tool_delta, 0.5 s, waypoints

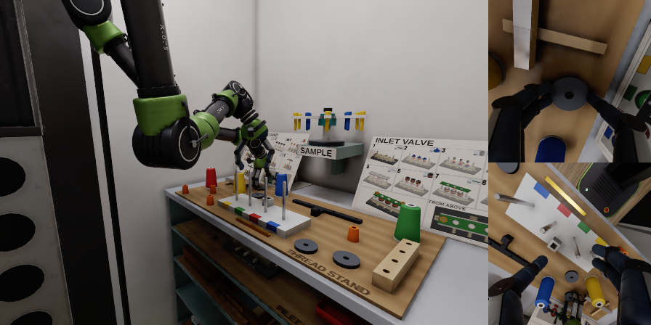R 32 144 743, 0 100 0, -100 0 8, 67, tips 0 -42 146, 12 41 147, -12 41 147. L 81 302 1037, 0 100 -1, 68 0 74, 51, tips 0 34 146, 12 -34 146, -12 -33 147. Base. Camera 327, 0 18 98, 100 1 0

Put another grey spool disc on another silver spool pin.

R621390516500500500501t500500500i500500500m500500500 L454453437499500514485t500494499i500504499m500504499 B500500500
